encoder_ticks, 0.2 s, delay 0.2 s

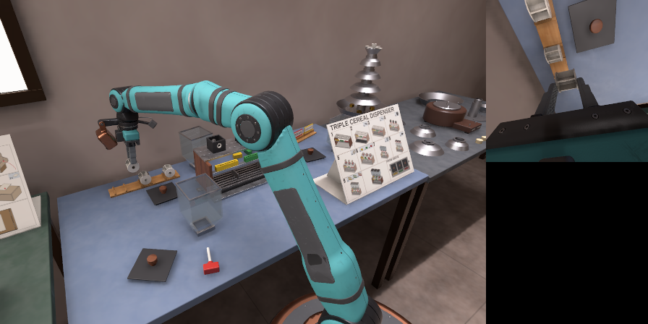R joints -8 25 74 6 78 -68, 907 142 145, 3 10 -99, -97 26 -1, 39. Base. Camera -47 526 668, 60 -62 -50, -72 -69 -1
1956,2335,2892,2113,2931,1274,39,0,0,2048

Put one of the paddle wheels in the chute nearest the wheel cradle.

2008,2251,2913,2096,3006,1230,0,0,0,2048
